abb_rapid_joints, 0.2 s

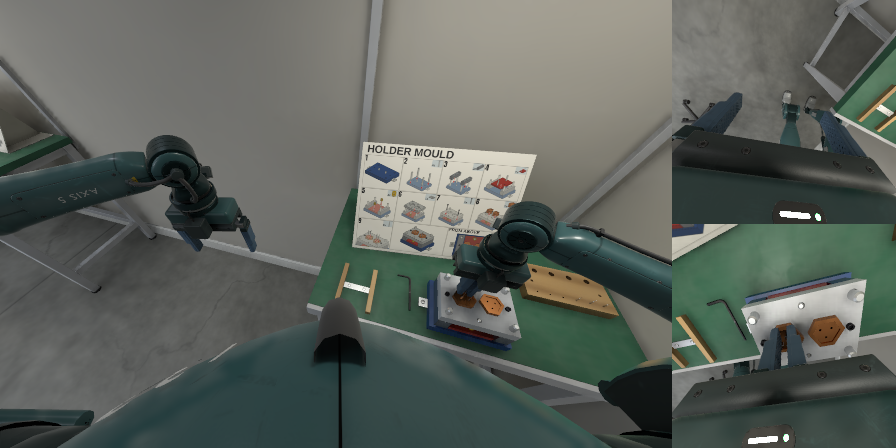R joints 32 66 -46 127 67 -92 66, 337 -284 92, 0 0 -100, -26 -97 0, 10. L joints 80 60 -85 117 -96 89 -123, 400 248 161, 0 0 -100, 0 -100 0, 110. Torso joints 428. Base. Camera 108 1 555, 67 1 -74, 1 -100 0
T_ROB_R: MoveAbsJ [31.9,66.3,-46.3,126.6,67.1,-92.4,66.4], vmax, fine, tool0;
T_ROB_R: g_MoveTo 9.8;
T_ROB_L: MoveAbsJ [79.9,60.1,-84.7,117.2,-96.1,89.2,-123.1], vmax, fine, tool0;
T_ROB_L: g_MoveTo 110.0;
Set_torso [428.5];
Set_base [0.0,0.0,0.0];

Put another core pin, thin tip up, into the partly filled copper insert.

T_ROB_R: MoveAbsJ [31.8,66.4,-46.3,126.5,67.0,-92.2,66.3], vmax, fine, tool0;
T_ROB_R: g_MoveTo 13.7;
T_ROB_L: MoveAbsJ [79.9,60.0,-84.7,117.2,-96.1,89.2,-123.1], vmax, fine, tool0;
Set_base [0.0,0.1,0.0];
